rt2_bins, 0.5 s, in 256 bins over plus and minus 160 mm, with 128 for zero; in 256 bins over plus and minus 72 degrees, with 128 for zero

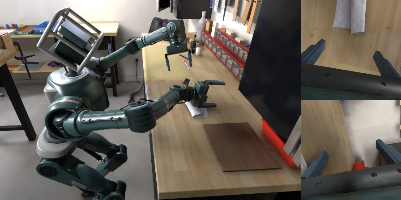R 684 -64 75, 98 15 -15, 15 -1 99, 109. L 548 174 116, 16 -42 -89, -98 1 -18, 110. Base. Camera 318 -839 564, 5 84 -55, 100 -7 0

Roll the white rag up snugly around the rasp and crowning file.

0 92 127 144 128 129 128 1 128 128 128 128 128 128 0 128 128 128
